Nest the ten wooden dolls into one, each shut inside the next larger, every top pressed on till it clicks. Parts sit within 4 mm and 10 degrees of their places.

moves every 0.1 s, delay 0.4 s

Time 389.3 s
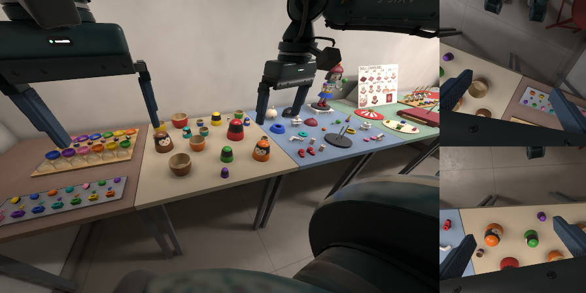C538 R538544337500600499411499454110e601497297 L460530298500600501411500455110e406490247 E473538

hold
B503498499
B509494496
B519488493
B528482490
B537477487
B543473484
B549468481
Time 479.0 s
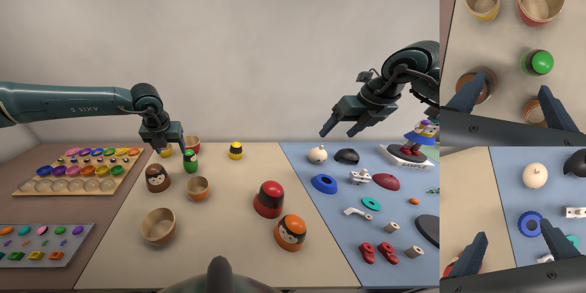C536 R590560349500594534600500501075e626538271 L457579353500594534600500501076e397518290 E500536

L519522520
L515528517e521511515
L510531512501501500500
L506531507
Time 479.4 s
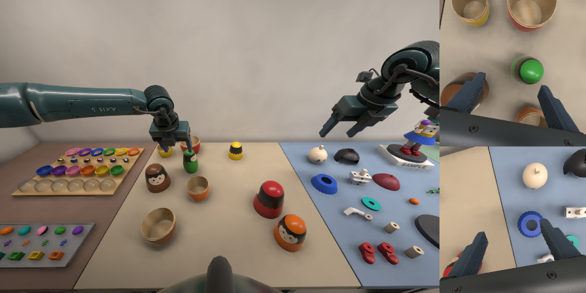C536 R590561349500594534600500501075e626538271 L463582359500594534600500501076e403519295 E500536

L503525503
L501518501
L500509500
hold
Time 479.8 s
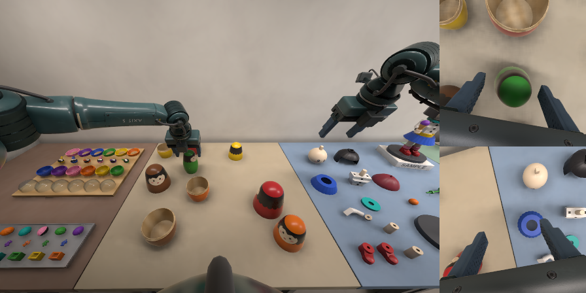C536 R590561349500594534600500501075e626538271 L469595366500594534600500500076e411525301 E500536

hold
L500500500500500500473
hold
hold
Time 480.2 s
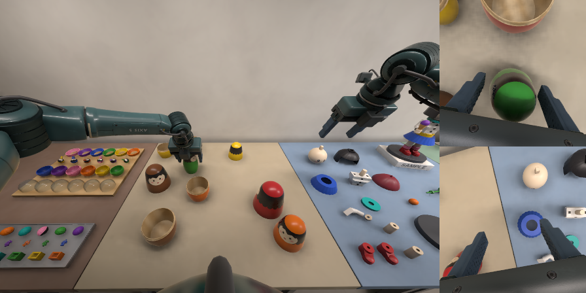C536 R590561349500594534600500501075e626538271 L469601366500594534600500500076e413529303 E500536

hold
hold
hold
L497488502500500500490
L492477506
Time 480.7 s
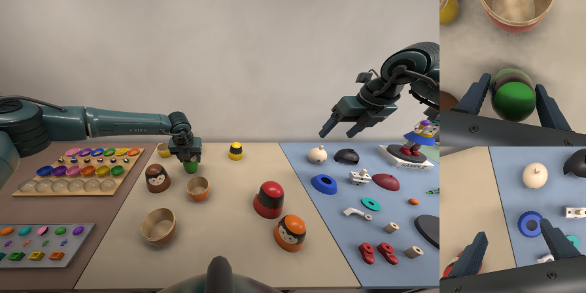C536 R590561349500594534600500501075e626538271 L469601366500594534600500500062e413529303 E500536

L479472513
L468475520
L460481526
L456487529
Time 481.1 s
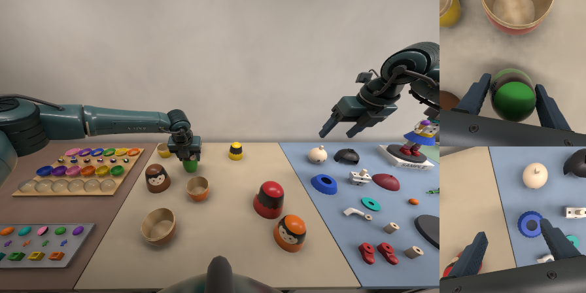C536 R590561349500594534600500501075e626538271 L468598367500594535600500500061e412528303 E500536

L454492530
L456494529
L463497524
L474499517
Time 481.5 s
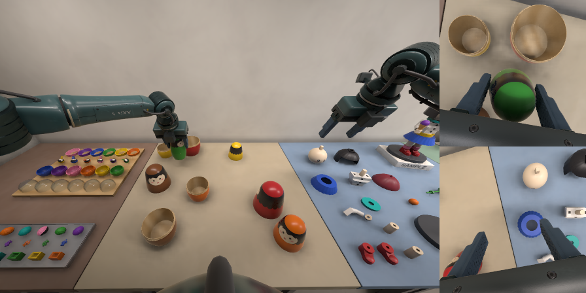C536 R590561349500594534600500501075e626538271 L454589376500594534600500500061e408526300 E500536

L486499509
hold
hold
hold
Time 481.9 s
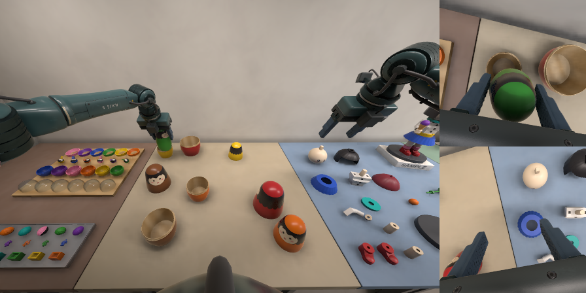C536 R590561349500594534600500501075e626538271 L437587387500594534600499500061e406529300 E500536

L500505507
L499512513
L500522510
L500528503
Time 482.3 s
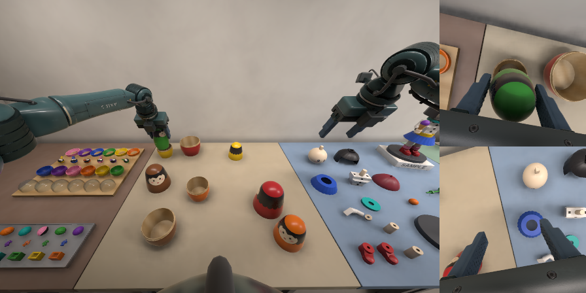C536 R590561349500594534600500501075e626538271 L434586388500594534600500500061e407530300 E500536

L500525500
L500518500500500500515
L500509500
hold
